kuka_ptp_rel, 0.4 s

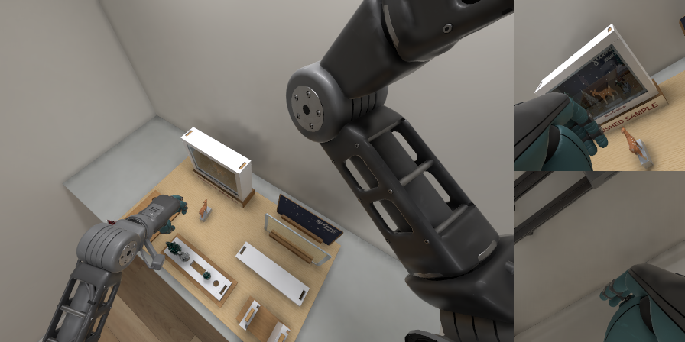R joints 100 3 0 118 0 -71 1, 303 -250 1040, 93 -5 36, -36 0 93, 96, tips 15 -12 123, 21 106 124, 4 106 125, -13 107 122. L joints 36 27 -46 108 42 -67 -3, 525 18 184, 15 -3 -99, -57 81 -11, 37, tips 15 -21 125, 24 -73 126, 6 -73 126, -10 -40 66. Torso joints 547. Base. Head -36 57. Camera 217 -41 768, 44 -32 -84, -58 -81 0

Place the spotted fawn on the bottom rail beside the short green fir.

L: PTP_REL {A1 1.89, A2 -1.33, A3 -3.69, A4 -8.91, A5 11.25, A6 8.53, A7 -21.89}
L: GRIP(37.1)
